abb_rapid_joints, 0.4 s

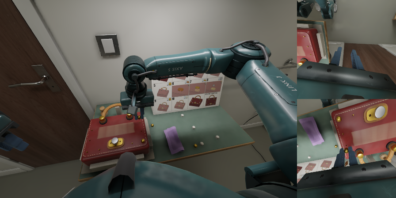R joints 98 21 -94 108 -84 86 -94, 380 -23 136, 0 0 -100, -1 100 0, 13. L joints 108 88 -96 131 -82 99 -146, 306 350 173, 0 1 -100, 16 99 1, 30. Torso joints 349. Base. Head -10 43. Camera 111 -15 482, 72 -13 -68, -18 -98 0
T_ROB_R: MoveAbsJ [97.7,20.8,-94.4,108.2,-83.6,86.2,-93.6], vmax, fine, tool0;
T_ROB_R: g_MoveTo 13.3;
T_ROB_L: MoveAbsJ [108.5,88.3,-96.0,131.4,-81.8,99.2,-145.7], vmax, fine, tool0;
T_ROB_L: g_MoveTo 30.1;
Set_torso [348.8];
Set_base [0.0,0.0,0.0];
Set_head [-10.1,43.0];

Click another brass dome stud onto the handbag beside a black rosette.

T_ROB_R: MoveAbsJ [95.5,20.8,-97.0,108.2,-86.6,83.7,-93.7], vmax, fine, tool0;
T_ROB_R: g_MoveTo 0.0;
T_ROB_L: MoveAbsJ [108.2,88.5,-96.3,131.5,-82.2,98.7,-145.8], vmax, fine, tool0;
Set_torso [351.6];
Set_base [-0.1,0.0,0.0];
